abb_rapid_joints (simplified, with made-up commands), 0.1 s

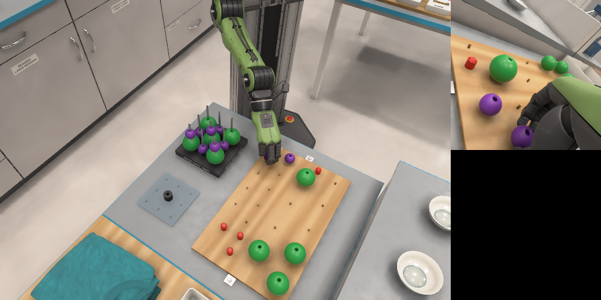R joints -2 11 89 -43 12, 501 -249 21, 14 -6 -99, 98 -13 14, 24, tips 15 28 124, 24 68 125, 6 66 124, -10 40 63. Torso joints 844. Base. Camera 1054 -571 843, -59 20 -79, 33 94 0
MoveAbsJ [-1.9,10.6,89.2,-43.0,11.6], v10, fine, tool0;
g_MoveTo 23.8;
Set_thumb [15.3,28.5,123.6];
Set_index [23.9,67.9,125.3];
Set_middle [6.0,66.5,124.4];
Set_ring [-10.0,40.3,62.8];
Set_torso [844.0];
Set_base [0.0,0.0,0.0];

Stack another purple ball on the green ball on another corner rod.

MoveAbsJ [-2.7,11.6,94.5,-47.7,13.0], v300, fine, tool0;
g_MoveTo 8.4;
Set_thumb [16.2,42.0,119.9];
Set_index [22.8,58.0,123.4];
Set_middle [6.0,58.8,122.6];
Set_ring [-10.0,40.3,60.5];
